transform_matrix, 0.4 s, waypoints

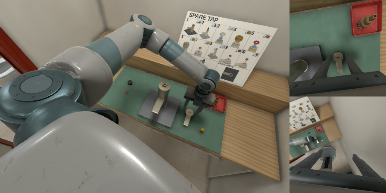R 463 -183 776, 4 -13 -99, -22 -97 12, 128. L 545 115 46, 0 0 -100, 33 -94 0, 61. Base. Head 44 56. Camera 107 50 718, 40 39 -83, 70 -72 0
right matrix: 0.974 -0.224 0.039 0.463 -0.217 -0.967 -0.134 -0.183 0.067 0.122 -0.990 0.776; gripper: 0.128
left matrix: 0.943 0.334 -0.004 0.545 0.334 -0.943 0.002 0.115 -0.003 -0.003 -1.000 0.046; gripper: 0.061
base: 0.000 0.000 0.000
head: 0.771 0.972

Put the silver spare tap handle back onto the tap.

right matrix: 0.974 -0.223 0.039 0.463 -0.217 -0.967 -0.135 -0.183 0.068 0.123 -0.990 0.776
left matrix: 0.943 0.334 -0.004 0.544 0.334 -0.943 0.001 0.114 -0.003 -0.002 -1.000 0.023
head: 0.769 0.971
